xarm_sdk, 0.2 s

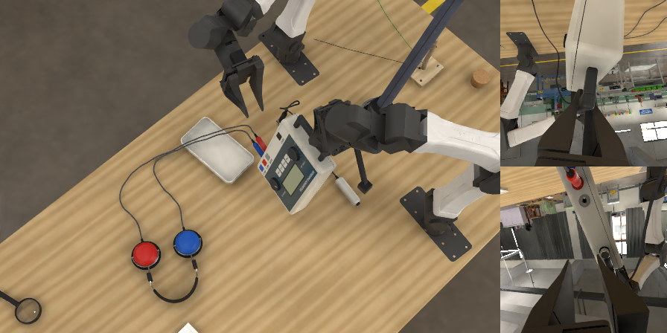R 308 -126 225, 14 97 -19, -99 14 -6, 36. L 271 44 303, 15 -74 -65, 96 -3 26, 12. Camera 732 447 1590, -23 -31 -92, -81 59 0
right.set_servo_cartesian([307.9, -125.7, 224.8, -163.1, 78.7, -81.2])
right.set_gripper_position(408)
left.set_servo_cartesian([270.6, 44.1, 302.9, 158.3, 45.2, 72.3])
left.set_gripper_position(134)

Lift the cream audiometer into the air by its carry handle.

right.set_servo_cartesian([307.8, -115.8, 224.4, -149.4, 75.3, -64.7])
left.set_servo_cartesian([270.6, 44.1, 302.9, 158.3, 45.2, 72.4])
left.set_gripper_position(21)
